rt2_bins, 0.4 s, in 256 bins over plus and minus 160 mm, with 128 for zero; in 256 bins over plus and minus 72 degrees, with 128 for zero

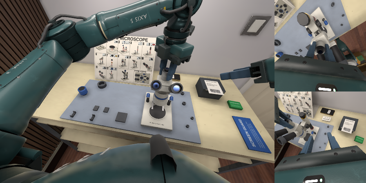R 413 -227 1156, 61 36 -71, 51 -86 0, 48. L 441 -37 1111, 0 1 -100, -76 -65 0, 29. Base. Head 10 46. Camera 109 14 1347, 68 12 -72, 17 -99 0

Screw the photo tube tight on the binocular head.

0 128 128 128 128 128 128 144 128 128 128 129 128 128 150 128 128 128 128 128
